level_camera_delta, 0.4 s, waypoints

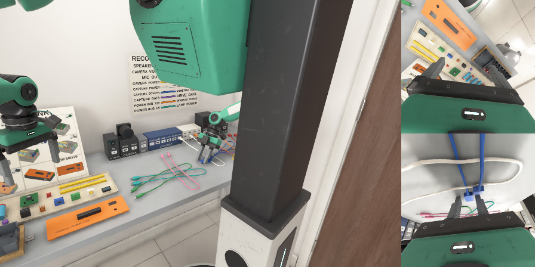R 35 532 945, -32 86 -39, 77 0 -63, 34. L -423 336 507, 0 100 0, -36 0 -93, 110. Base. Camera 548, 2 39 92, 100 -5 0

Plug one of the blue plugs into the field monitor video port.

R502503502500500499466 L500500500500500500500 B500500500
